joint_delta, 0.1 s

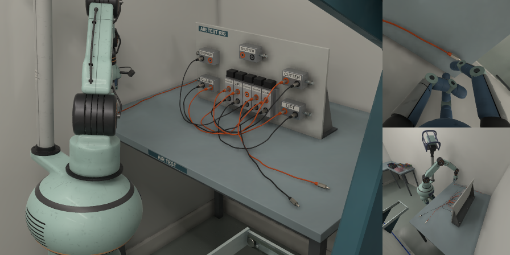R joints -54 33 91 -5 50 -134, 294 451 71, -4 5 -100, -98 -19 3, 26, tips 0 28 103, 15 9 147, -15 9 147. Torso joints 249. Base. Camera -644 -1115 778, 59 68 -43, 74 -67 -4

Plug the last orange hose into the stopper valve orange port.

R501523498476495520500i500500500m500500500
